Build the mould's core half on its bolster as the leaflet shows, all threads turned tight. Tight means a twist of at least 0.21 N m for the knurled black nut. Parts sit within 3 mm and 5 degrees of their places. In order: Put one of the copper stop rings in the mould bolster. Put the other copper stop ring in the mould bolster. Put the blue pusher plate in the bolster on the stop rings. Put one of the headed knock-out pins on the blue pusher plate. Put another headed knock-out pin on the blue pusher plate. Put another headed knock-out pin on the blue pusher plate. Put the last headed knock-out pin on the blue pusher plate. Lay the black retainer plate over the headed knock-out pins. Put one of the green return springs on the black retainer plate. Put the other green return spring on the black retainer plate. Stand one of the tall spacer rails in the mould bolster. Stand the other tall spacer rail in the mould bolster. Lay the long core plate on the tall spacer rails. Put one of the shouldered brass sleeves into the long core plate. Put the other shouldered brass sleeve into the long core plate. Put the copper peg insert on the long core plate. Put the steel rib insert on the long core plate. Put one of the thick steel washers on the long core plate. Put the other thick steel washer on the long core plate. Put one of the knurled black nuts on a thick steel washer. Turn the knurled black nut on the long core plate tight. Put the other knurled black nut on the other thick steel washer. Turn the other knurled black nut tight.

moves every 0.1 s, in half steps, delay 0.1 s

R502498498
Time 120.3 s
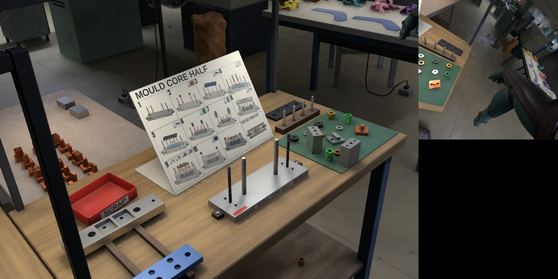C530 R653604564500600500450500587096t515488623i521606624m504606625r487607622l472604602e686478497

B499504500
B495514500
B491528500
R495498491 B487541500
B484551500
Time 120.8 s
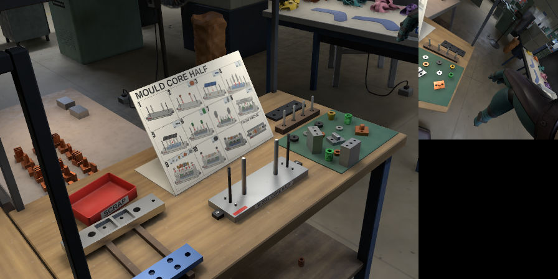C530 R646604556500600500450500587096t515488623i521606624m504606625r487607622l472604602e679478489

B481557500
B481559500
B482557500
B484551500
B487541500
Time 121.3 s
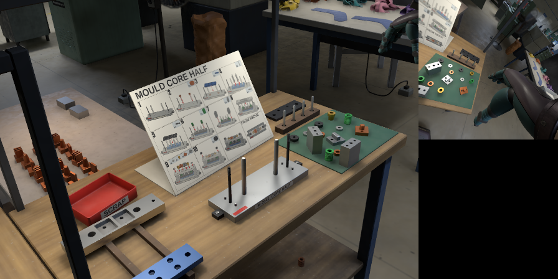C530 R624604532500600500450500587096t515488623i521606624m504606625r487607622l472604602e658478466

B490529500
B495516500
hold
hold
hold
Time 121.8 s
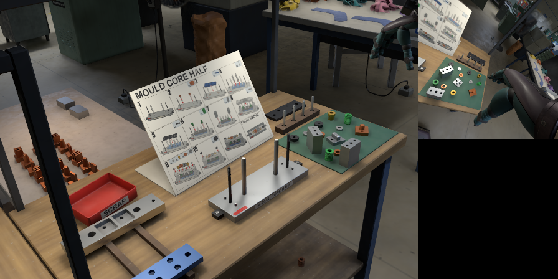C530 R619604526500600500450500587096t515488623i521606624m504606625r487607622l472604602e652478460

hold
hold
hold
hold
hold
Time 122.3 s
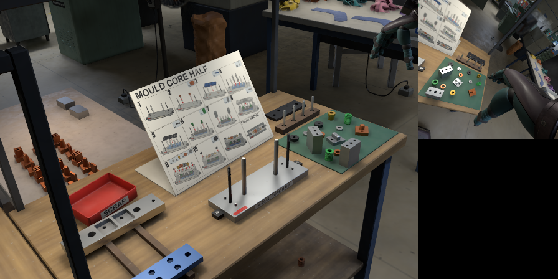C530 R618604526500600500450500587096t515488623i521606624m504606625r487607622l472604602e652478459

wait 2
Re515506494
Re526512490
Re534516489
Re532514491
hold
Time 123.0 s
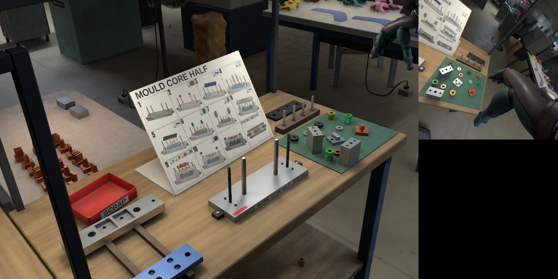C530 R618604526500600500450500587096t515488623i521606624m504606625r487607622l472604602e657480458

hold
hold
hold
hold
Ri499500500m500490500r500497501
Ri497500500m500466493r500476499l501488505
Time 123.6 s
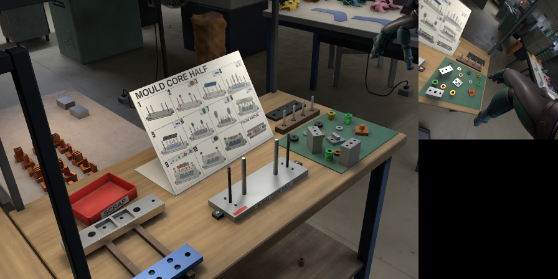C530 R618604526500600500450500587096t515488623i521606624m504605625r487606622l472604602e658481458

Ri495500500m501445471r501442481l504457504
Ri495500500m502450457r502439455l507437481
Rm502471460r503460449l506448456
Rm501491479l503476456
Rm501497492l501497476
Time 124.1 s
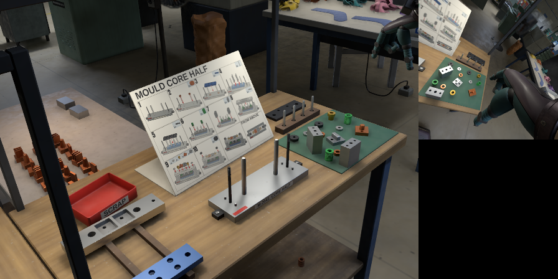C530 R618604526500600500450500587072t515488623i515605624m506544580r490540572l479537569e658481457

Rm500500494l500502493
Rr500500496l500501496
Rm500500497r500501497l500501497
Rl500500498
Rr500500499
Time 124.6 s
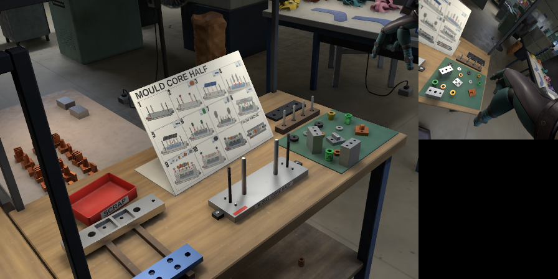C530 R618604526500600500450500587072t515488623i515605624m506543574r490540566l478539560e658481458

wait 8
R496502499500494500500t500505502i500490502e558518517
R491500503500488500500t500512502i500483502e599536525
R486498510500482500500t500511501i500484501e628554534
R478496515500468500500t500512500i500489500e646584549
R462498521500456500500t500509500i500489500e656618564
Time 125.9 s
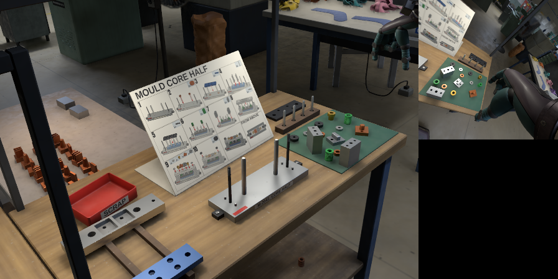C530 R617604527501600500444501583052t515499625i515589626m506543574r490540566l478539560e677489463

R451498527502442502500t500511500i500488500e650652580
R443498532502432502500t500512500i500489500
R436502537502422502500t500510500i500495500
R429510538500416500500t500510500i500495500
R427524539500412500500t499500500i500499500
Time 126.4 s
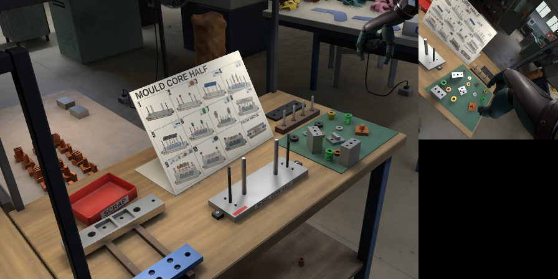C530 R605604535500600500412500547030t515514625i515575626m506543574r490540566l478539560e701526483

R426540537500412500500t500507499i501488498m500500499r500500499l501500499
R430558536500416500500t500502500i500498500m500501500r499500500l501500500
R434576532502422500500t500505500r500501500
R441590527502430502500t501510498i501493498m500500499l500500499
R452600523502442502500t500502500i499502500m500500501r500500501l500499500
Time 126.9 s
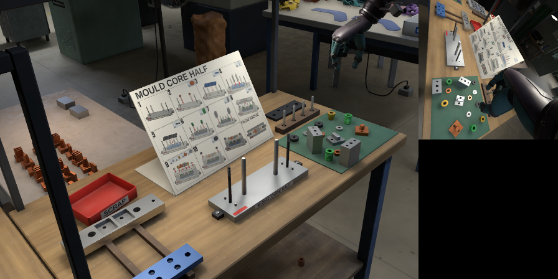C530 R590616544500600500401500486022t515520625i516571625m506544574r490540566l479539560e686555503

R463606519500454500500l500499500
R472610514502464500500m500500501l500500501e429578526
R478614509502474500500e439578517
R485614506502482500500r500500499e450574509
R491610503500488498500e457564504
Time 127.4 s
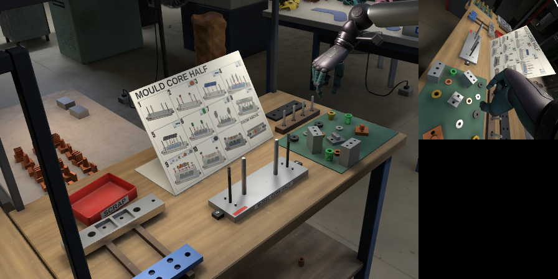C530 R582640548499600499410499456021t515522624i515572625m506544575r490540567l479539560e671572508

R496600501502492498500e464560500
R498582500e474546498
R498558500
R500536498
hold
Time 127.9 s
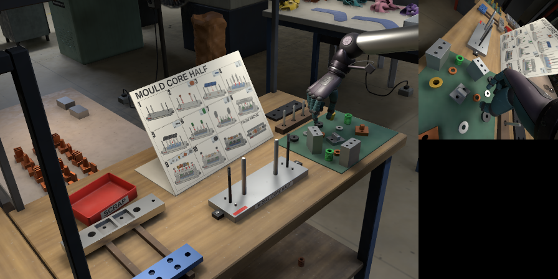C530 R581660548500600500412500452021t515522624i515572625m506544575r490540566l479539560e666582508

hold
hold
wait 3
R500496498
hold
hold
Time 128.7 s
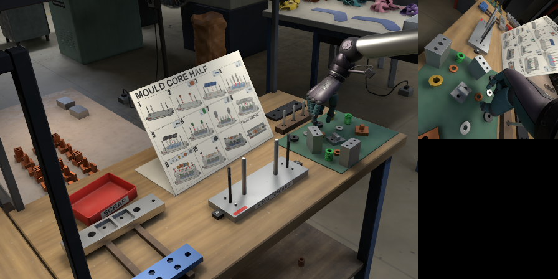C530 R581661548500600500412500452021t515522624i515572625m506544575r490540566l479539560e666582508

hold
R501512496
R499526494500498502500
R499536494
R499532496
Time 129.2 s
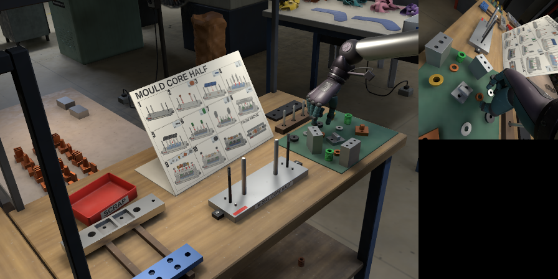C530 R581664548500600500413500451021t515522624i515572625m506544575r490540566l479539560e665584508

R500520498
R500510498
R500502498500500500500
hold
hold
R500500498
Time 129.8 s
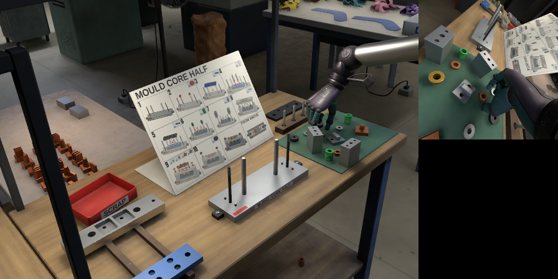C530 R581667548500600500413499451021t515522624i515572625m506544575r490540566l479539560e664585508

R500504500500500498500
R500508500
R500510498
R500510498
R500510498
R500510498
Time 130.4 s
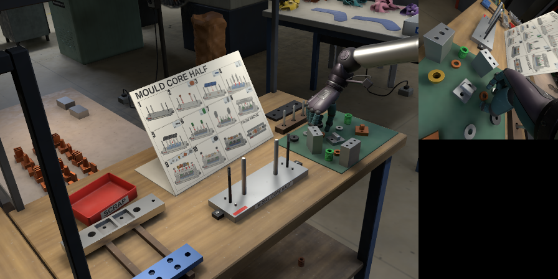C530 R581669548500600500413500451021t515522624i515572625m506544575r490540566l479539560e662586508

R500510498
R500508498
R500498498
hold
hold
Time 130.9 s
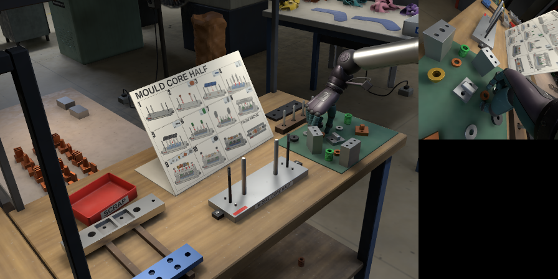C530 R581671548500600500413500451021t515522624i515572625m506544575r490540566l479539560e662587508

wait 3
Rt500503500i500498500
Rt500505500i500495500
Rt500505500
Rt500505500i500495500
Rt500505500i500495500
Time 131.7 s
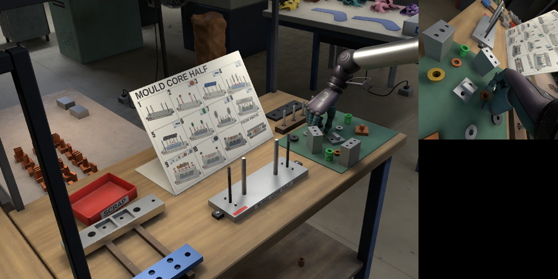C530 R581670548500600500413500451015t515526624i515568625m506544574r490540566l479539560e662587508

Ri500495500
R502500498t500504500i501494500
Rt500500499i500498500
Rt500504498i501494498m500500499l500500499
Rt500509498i501490497m500500497r500500497l501500497
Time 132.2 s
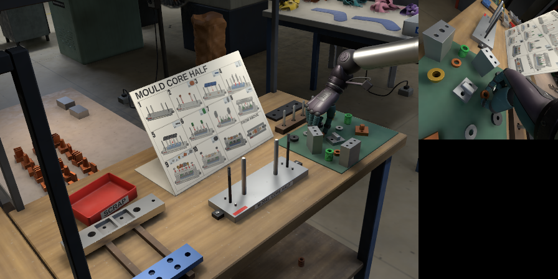C530 R581670548500600500413500451010t515529624i515565626m506544574r490540566l479539560e662587508

Rt501512497i502488496
R500488498m500500497r500500497
R500474498m500500497r500500497l501501497
R497438493500498500500m500500497
R494402489m500500497r500500497
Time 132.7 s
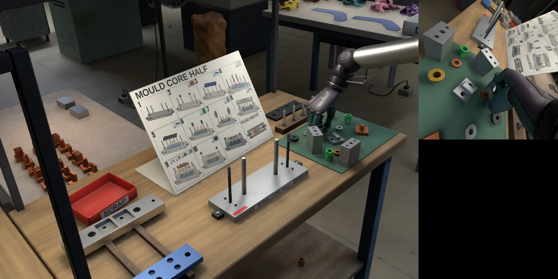C530 R581668548500600500413500451008t515531624i516563625m507544570r490540562l479539556e663584508

R484374475500494500500t502511497m500500497r500500497l500500498e523434510
R472364461500492500500
R455370438500488500500m500500497r500501497l500500498
R441382420500486500500
R428404402500482500500m500500497l500501498e478446509
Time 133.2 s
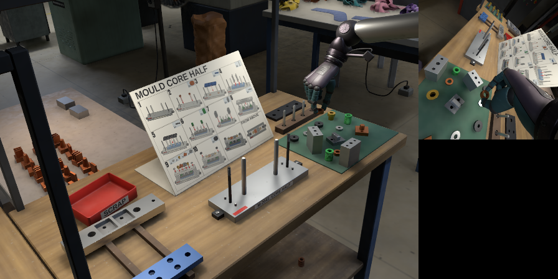C530 R575641540500600500416501446008t515531624i516563625m507544566r490540558l479540553e667568510

R418424390498480500500e460460510
R411448381498478500500m500501498r500501499e444472512
R407462379498476500500e434478510
R408478375500476500500e426488509
R408488375500476500500r499502499l500501499e412494507
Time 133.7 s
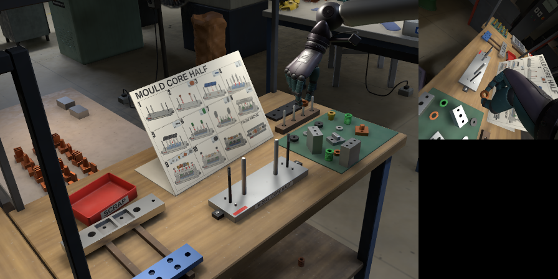C530 R555628516501600500426501433008t515531624i516563625m507545563r490541557l478541551e655561513

R411510379500478500500e410506504
R418534390498480502500
R442550418500486502500
R469552455500492502500
R493538483
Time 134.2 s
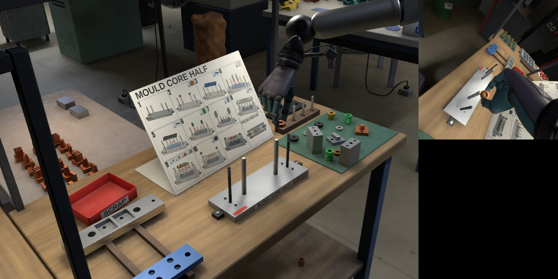C530 R537633493501600500437501423008t515531624i516563625m507545563r490543556l478542550e638564513

hold
hold
hold
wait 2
R500502500
R500504502
